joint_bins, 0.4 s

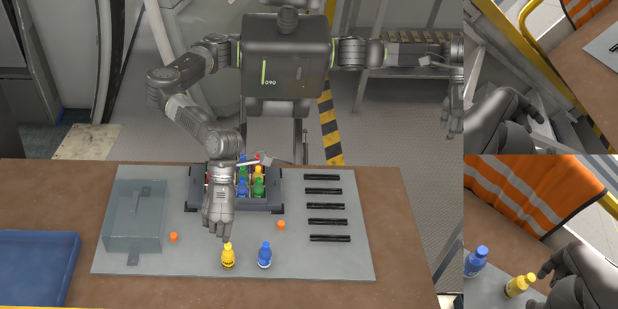R joints 112 27 -96 67 -106 67 -133, 699 -165 135, 4 0 -100, 100 -4 4, 19, tips 15 23 125, 15 71 126, 7 43 74, -10 40 66, -22 39 59. L joints 139 91 -94 115 89 -87 24, 403 432 211, 6 0 -100, -100 1 -6, 20, tips 15 -22 124, 15 -72 126, 7 -43 74, -10 -40 66, -21 -39 59. Torso joints 205. Base. Camera 1336 -132 1087, -69 -2 -73, -3 100 0

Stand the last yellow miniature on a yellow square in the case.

125 119 130 108 133 123 111 49 128 128 128 128 128 128 128 128 128 128 128 128 128 128 128 128 128 128 128 128 128 128 54 128 128 128 128 128 128 128 128 128 128 128 128 128 128 128 128 128 128 128
